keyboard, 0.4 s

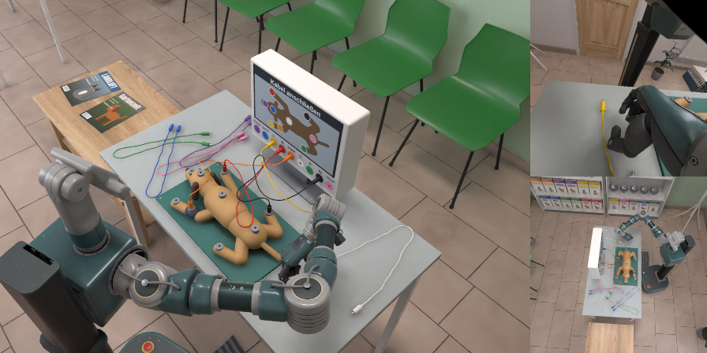R 99 1136 642, 11 92 -37, -95 -1 -31, 13, tips 17 27 107, 17 67 108, 7 44 74, -10 40 66, -22 39 60. Base. Camera 1209, 0 74 67, 100 0 0

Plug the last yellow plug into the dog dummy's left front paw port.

> a10 f2 s19 k2 e16 l1
